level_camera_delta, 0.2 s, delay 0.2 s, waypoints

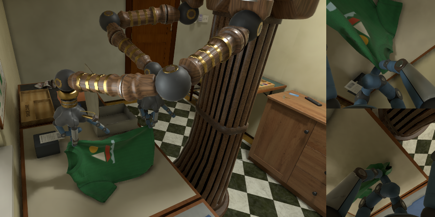R -16 596 950, 0 100 0, 51 0 -86, 1, tips 0 -7 177, 146 0 157, -1 13 179, 26 0 113. L -329 598 759, 0 100 0, 51 0 -86, 0, tips 0 8 177, 146 0 157, 0 -11 178, 26 0 113. Base. Camera 1568, 4 47 88, 100 -9 0

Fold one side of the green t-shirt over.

R499461511499501501499t500506496i499500501m500490495r500500499 L496460512500499500500t500494496i500500500m500508496r500500499 B500500500
